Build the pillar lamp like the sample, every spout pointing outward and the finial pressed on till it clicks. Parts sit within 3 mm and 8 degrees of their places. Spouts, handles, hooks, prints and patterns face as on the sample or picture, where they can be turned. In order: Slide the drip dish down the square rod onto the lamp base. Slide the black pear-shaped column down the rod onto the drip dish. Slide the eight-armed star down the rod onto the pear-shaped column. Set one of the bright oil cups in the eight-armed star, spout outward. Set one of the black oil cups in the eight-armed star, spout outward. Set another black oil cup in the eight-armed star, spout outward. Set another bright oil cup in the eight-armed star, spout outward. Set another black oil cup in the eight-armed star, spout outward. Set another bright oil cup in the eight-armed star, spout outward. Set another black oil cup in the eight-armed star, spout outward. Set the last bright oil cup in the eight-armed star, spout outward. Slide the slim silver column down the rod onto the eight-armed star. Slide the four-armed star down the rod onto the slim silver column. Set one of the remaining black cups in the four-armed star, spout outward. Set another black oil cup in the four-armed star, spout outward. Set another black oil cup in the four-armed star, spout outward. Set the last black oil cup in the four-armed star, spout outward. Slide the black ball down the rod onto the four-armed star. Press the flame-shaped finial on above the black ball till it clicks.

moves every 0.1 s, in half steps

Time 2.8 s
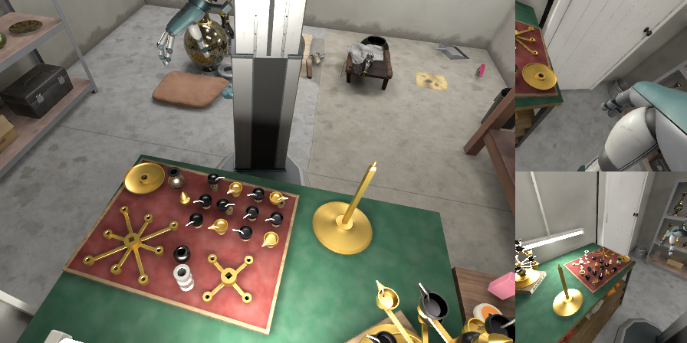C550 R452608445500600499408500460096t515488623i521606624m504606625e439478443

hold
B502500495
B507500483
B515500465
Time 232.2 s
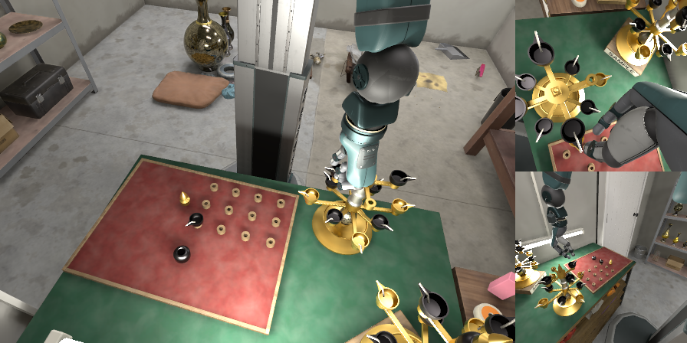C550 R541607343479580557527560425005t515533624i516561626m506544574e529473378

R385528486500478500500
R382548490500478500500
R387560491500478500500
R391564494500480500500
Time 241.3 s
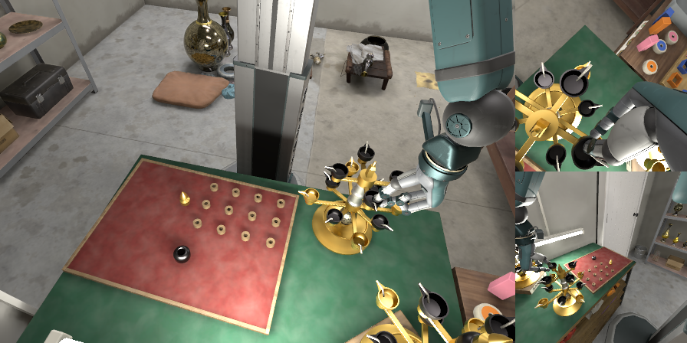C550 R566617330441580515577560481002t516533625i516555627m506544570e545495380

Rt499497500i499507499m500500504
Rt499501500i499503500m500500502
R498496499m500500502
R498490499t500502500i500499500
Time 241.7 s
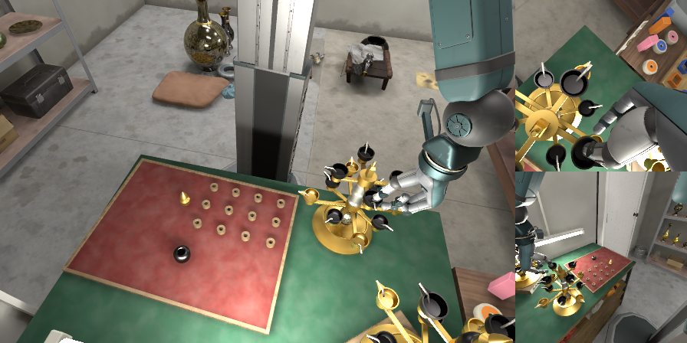C550 R566616330441580515577560481007t515531625i515562626m506544573e545495380

R500478500
R500466500
R500464500
R499472502
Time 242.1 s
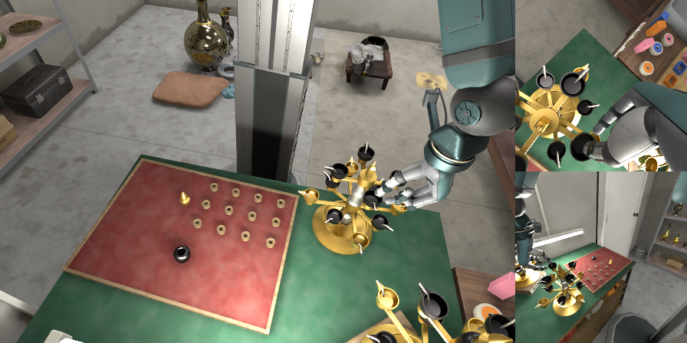C550 R566611330442580515577560481005t515532625i516561626m506544574e544490381

R499484502
R500492500
hold
hold
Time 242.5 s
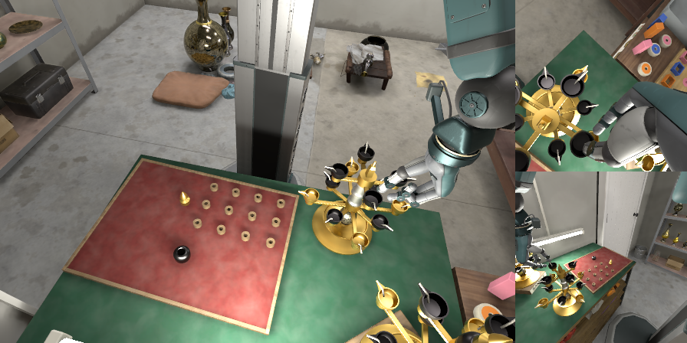C550 R566609330442580515577560481005t515532625i516561626m506544574e544488381

hold
R505494504500508500500
R511486506500518500500
R523480514500536500500
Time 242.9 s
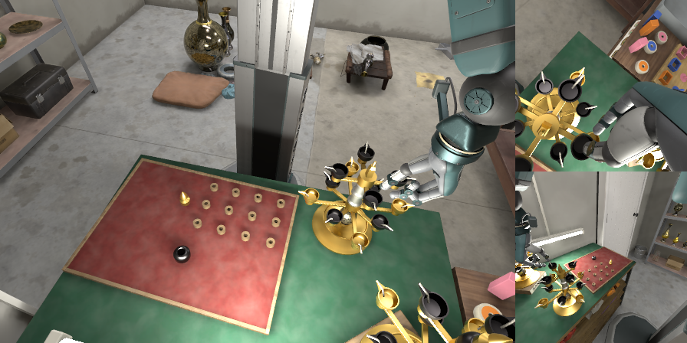C550 R568607331443580520575560474005t515532625i516561626m506544574e545487381

R534482519500552500500
R545486525498564499500
R548490528500572500500
R545496529500570500500
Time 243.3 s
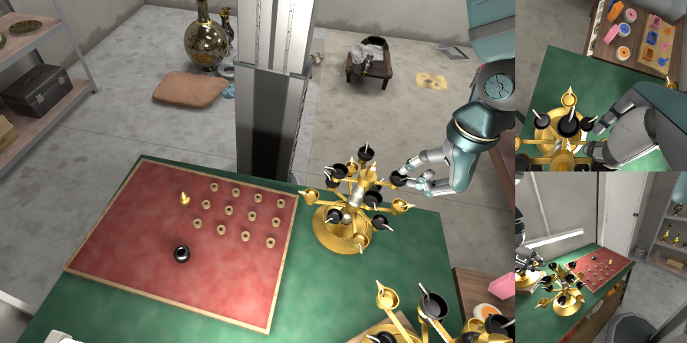C550 R577604338458580543556560443005t515532625i516561626m506544574e548484384

R540502525500562500500
R530508518500544500500
R517510512500530500500
R506506506
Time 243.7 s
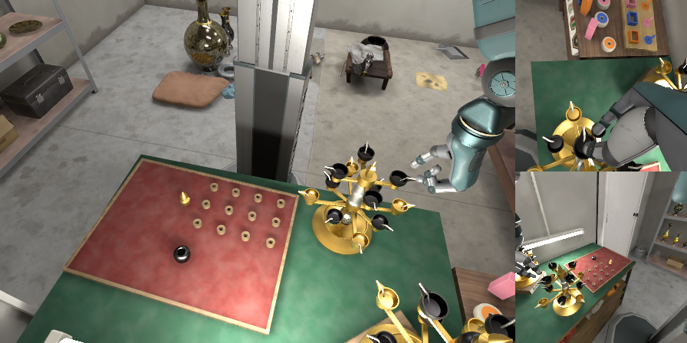C550 R583606341471580553538560430005t515532625i516561626m506544574e550484385

R501502503
hold
hold
R500510500
R500520500
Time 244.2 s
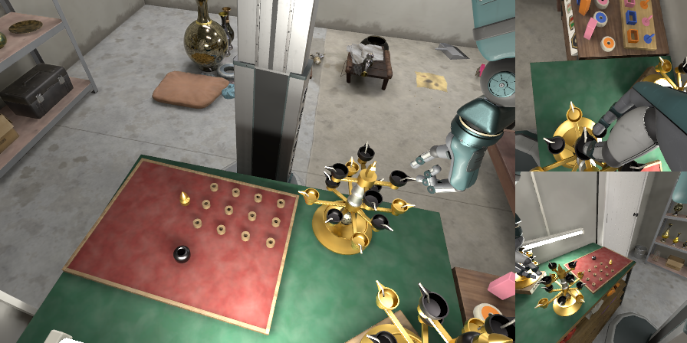C550 R583606342472580553537560429005t515532625i516561626m506544574e550485385

R500526500
R500526500
R501520503
R500510506
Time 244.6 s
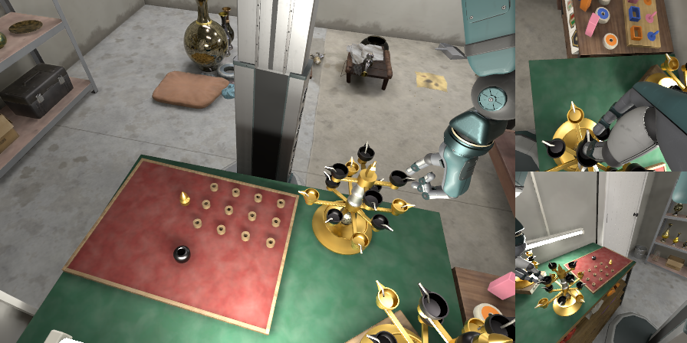C550 R584612342472580553537560430005t515532625i516561626m506544574e551489385

R501502504
R501500504
R501500504
hold
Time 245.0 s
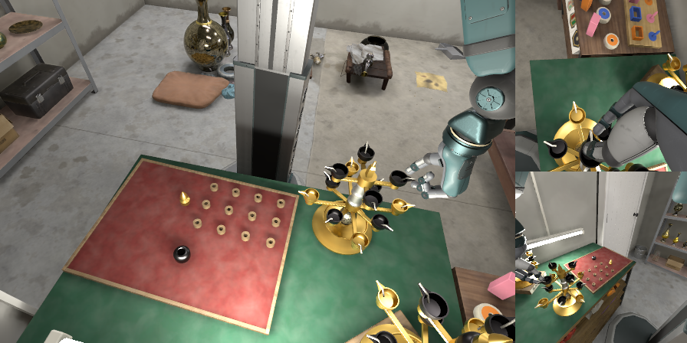C550 R584612343472580553537560429005t515532625i516561626m506544574e551489385

R501500503
R501500503500498500500
R501500503
hold
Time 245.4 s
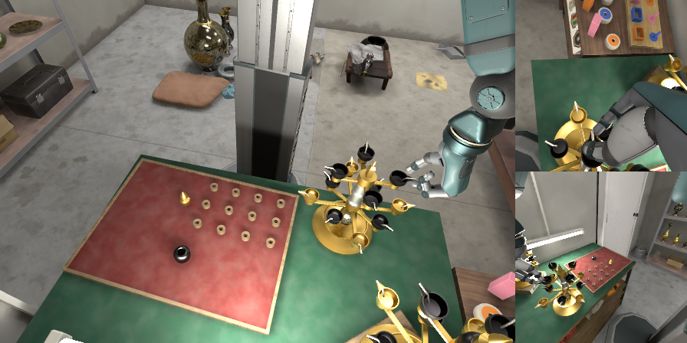C550 R584612343471580553538560430005t515532625i516561626m506544574e551489385

hold
R499498502
hold
R501500503
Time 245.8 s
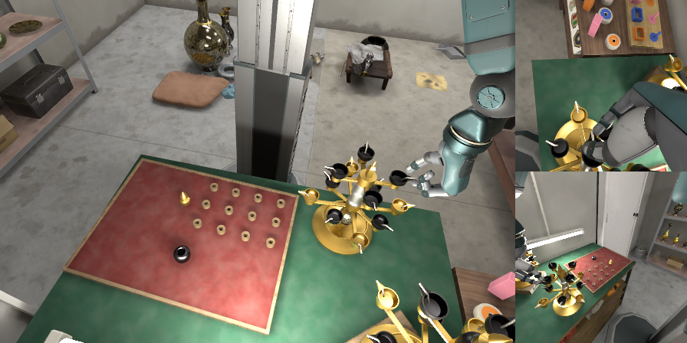C550 R584612343471580553538560430005t515532625i516561626m506544574e552488385

R501500503
hold
hold
hold
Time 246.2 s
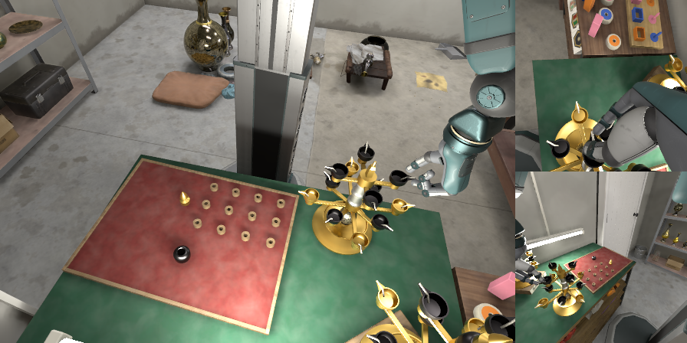C550 R584612344471580553538560430005t515532625i516561626m506544574e552488385

R499496497
R498490493
R499470491500502500500
R497454497500498500500
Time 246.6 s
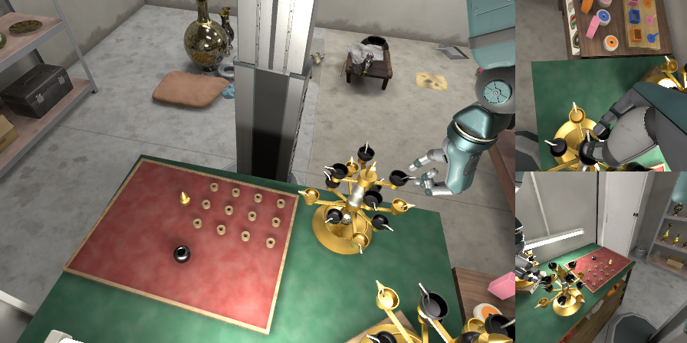C550 R584608342472580553538560430005t515532625i516561626m506544574e551487385

R491454514500474500500
R483466532500450500500
R480478544500432500500
R477486547500426500500
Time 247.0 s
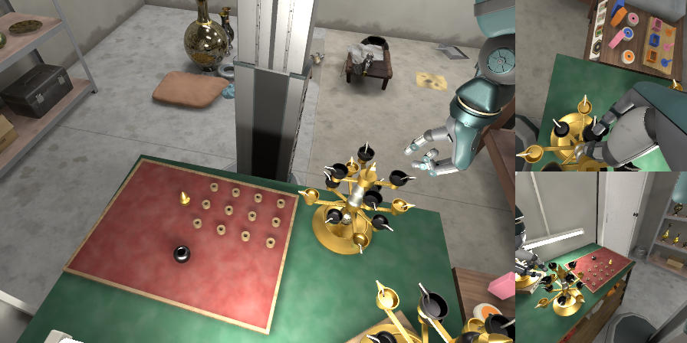C550 R580602348455580539561560447005t515532625i516561626m506544574e551477388

R475494547502424501500
R476498549502424501500
R476500549500424500500
R476504549500424500500
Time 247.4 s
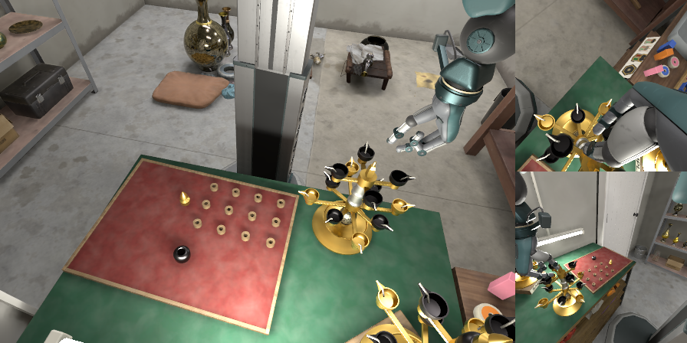C550 R575601357441580510579560486005t515532625i516561626m506544574e552470392

R475508547500422500500
R475512547502424501500
R476512543502430501500
R479514539502438501500
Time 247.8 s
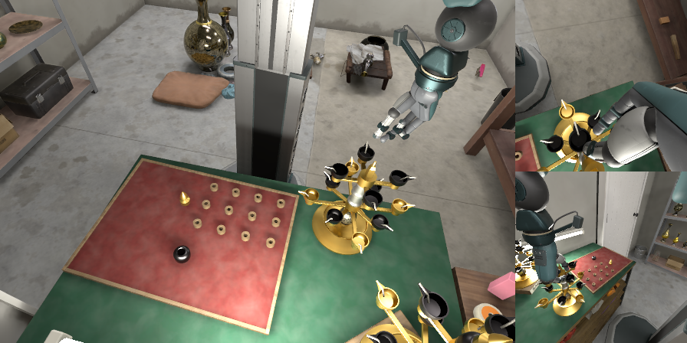C550 R570604365443580480575560527005t515532625i516561626m506544574e554466395

R485514529500454500500
R490512518500472500500
R496508507500488500500
hold
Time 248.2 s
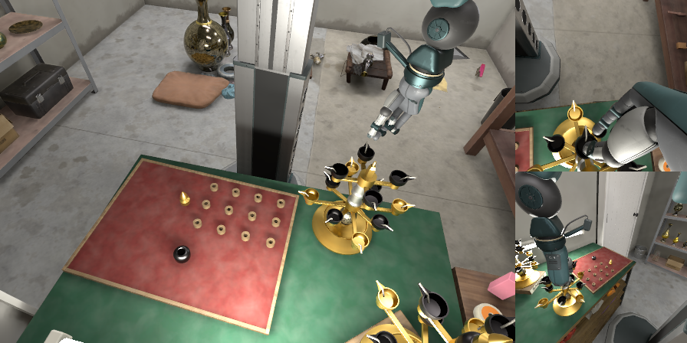C550 R568606368448580470569560540005t515532625i516561626m506544574e555466396

hold
hold
R500510500
R500520500
R499528502
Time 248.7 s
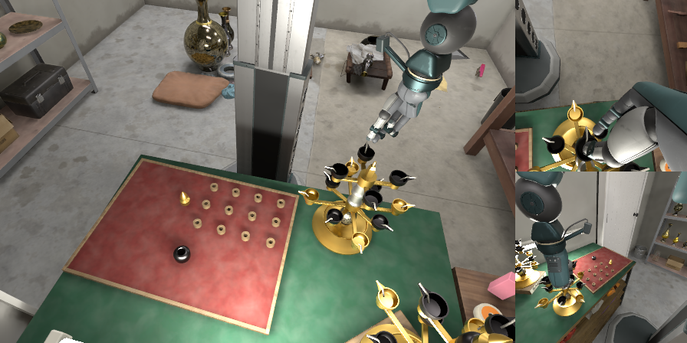C550 R568609368448580470569560540005t515532625i516561626m506544574e555467395

R499528502
R497518501
R495508503
R493502502
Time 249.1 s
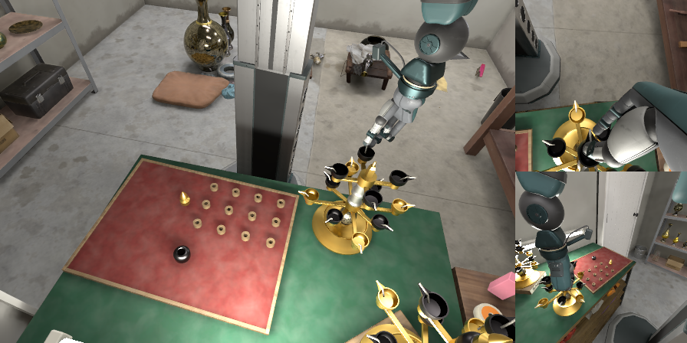C550 R568612368448580470569560540005t515532625i516561626m506544574e556471394

hold
R497500501
R497500501
R496498501
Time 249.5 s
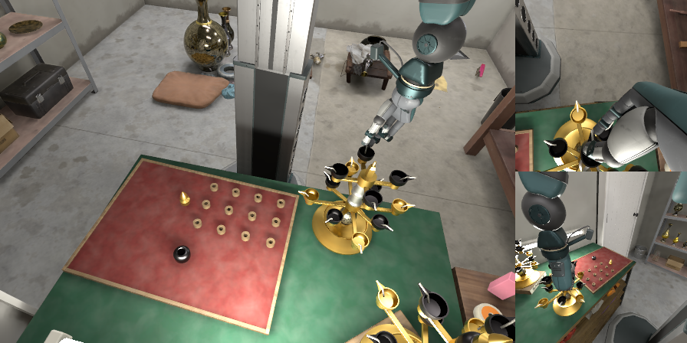C550 R567612368448580470569560540005t515532625i516561626m506544574e556471394

R496498501500502500500
R495500503
hold
R497500501
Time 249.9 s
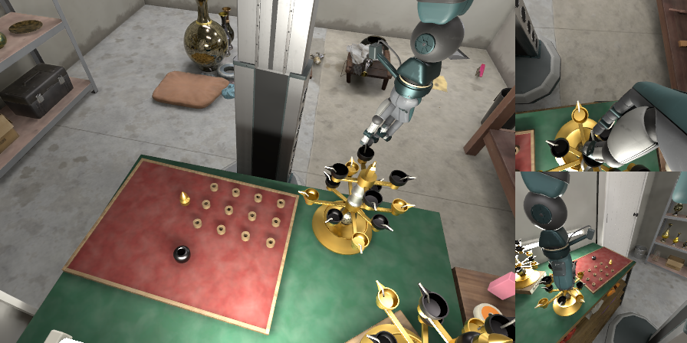C550 R566612369448580470570560539005t515532625i516561626m506544574e556470394

hold
hold
R502498501
R506494500500498500500
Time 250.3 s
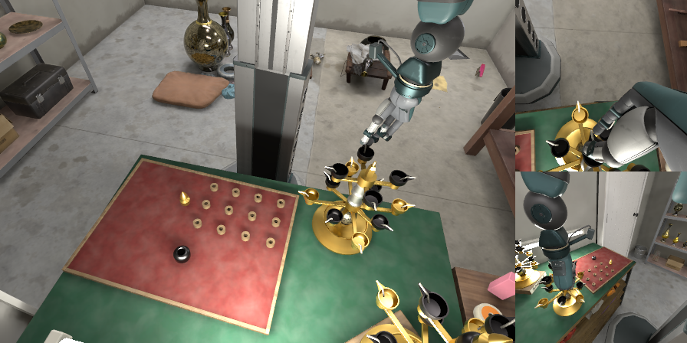C550 R567612369448580470570560539005t515532625i516561626m506544574e556470394

R508480501
R506470500
R502468501
R502474501
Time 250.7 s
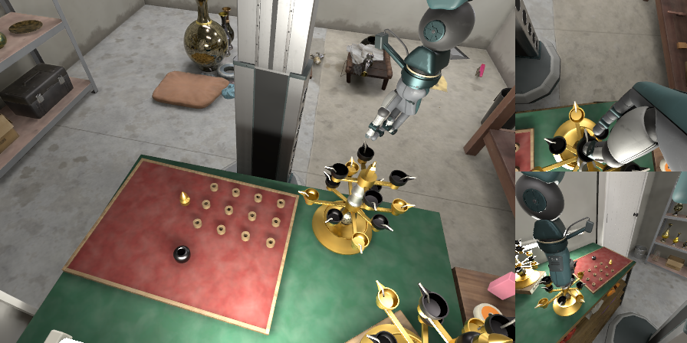C550 R568607369448580470569560540005t515532625i516561626m506544574e555466396

R500484500
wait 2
R500500500
R498498499t500495500i500506500
R493490496498506499500t500483500i500517500
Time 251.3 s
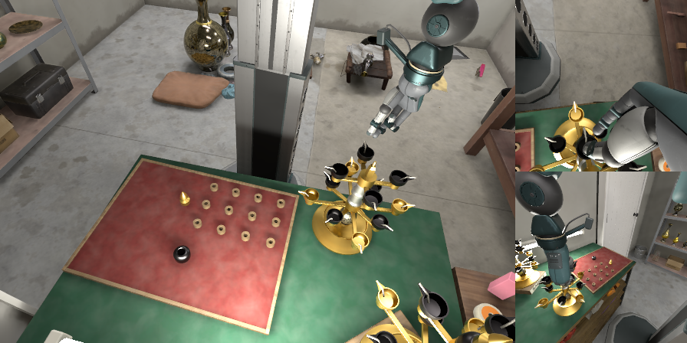C550 R568605369448580470569560540006t515531625i516562626m506544574e555464397

R481482488497516497500t500481500i500519500
R459472472494534494500
R437468459492552493500
R417474450490566491500
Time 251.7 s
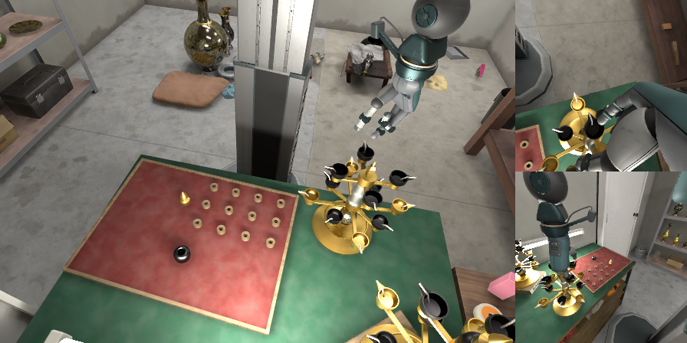C550 R560600364445581479578559521034t515513625i516580626m506544574e548459394

R408482446489572488500
R402488444485576487500
R397496446485576487500
R395508448485576487500
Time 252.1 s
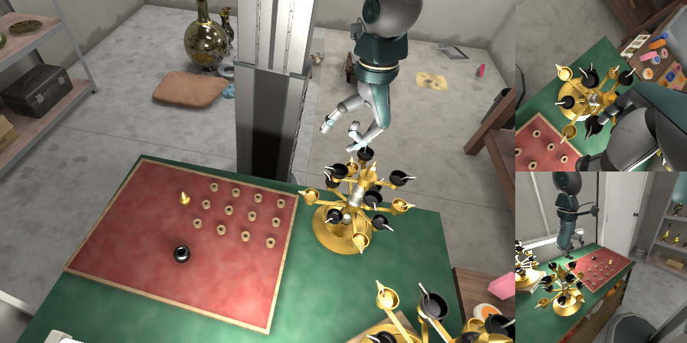C550 R541598354447585501581551472035t515513625i516581626m506544574e532456388

R392524449486576485500
R389540452486574485500
R386554455486574485500
R386562457484572484500
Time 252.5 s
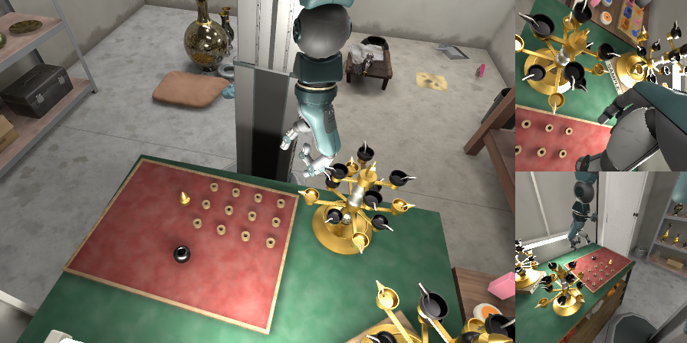C550 R520605345461590518559539429035t515513625i516581626m506544574e517462381

R384564461482572484500
R383566465481570486500
R384566469481568486500
R385568474480566485500
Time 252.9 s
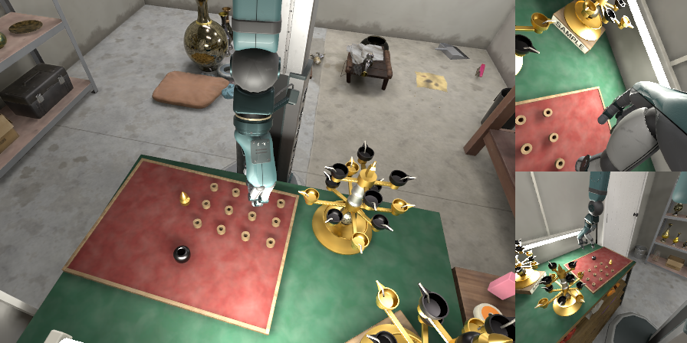C550 R498618337482596521520525405035t515513625i516581626m506544574e500475375

R386570476480564485500
R385572478480562485500
R387572481478562484500
R387572485478560484500
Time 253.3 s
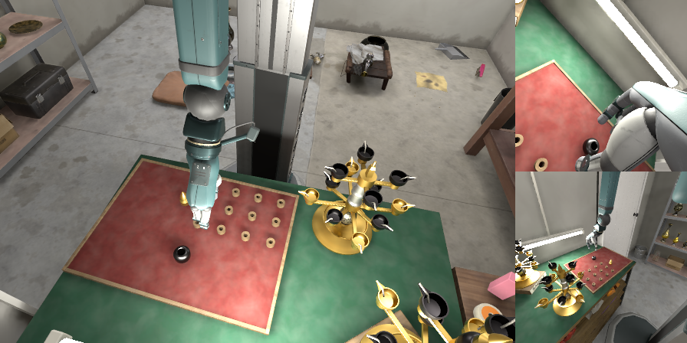C550 R476632332501599512477511403035t515513625i516581626m506544574e484491374

R390574488477556486500
R401570494479550487500
R417564497480542490500
R440546498485528493500
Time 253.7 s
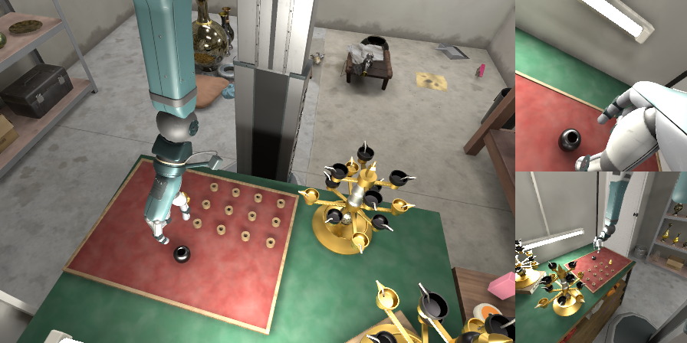C550 R459645329512599497448504415035t515513625i516581626m506544574e472508377

R460532500490518497500
R479516500
hold
R497500501500500500500
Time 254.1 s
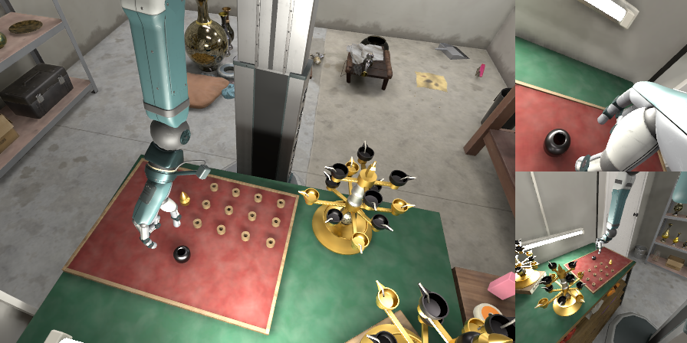C550 R452650329514598490438500421035t515513625i516581626m506544574e469514379

hold
R500502500
R508506496500498500500
R516512490500496500500
R529524482500492500500
